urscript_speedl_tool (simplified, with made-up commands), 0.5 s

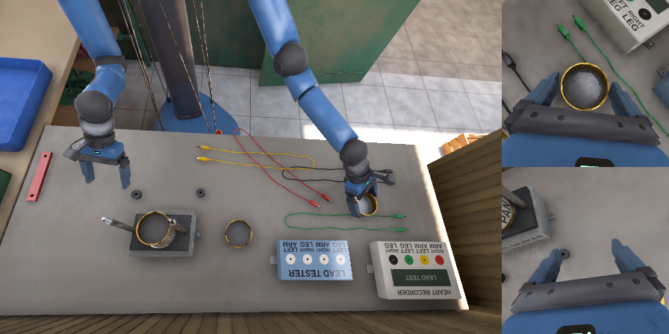R -349 700 227, -8 81 -58, -99 0 14, 94. L 456 752 191, 47 74 -47, -71 0 -71, 94. Camera 780, 9 92 38, 100 -10 0

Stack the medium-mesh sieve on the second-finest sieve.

right: speedl(in_tool([0.000, 0.000, 0.000, 0.00, 0.00, 0.00]), a=5)
right: rq_move(1)
left: speedl(in_tool([-0.001, 0.000, 0.000, 0.00, 0.00, 0.00]), a=5)
left: rq_move(61)
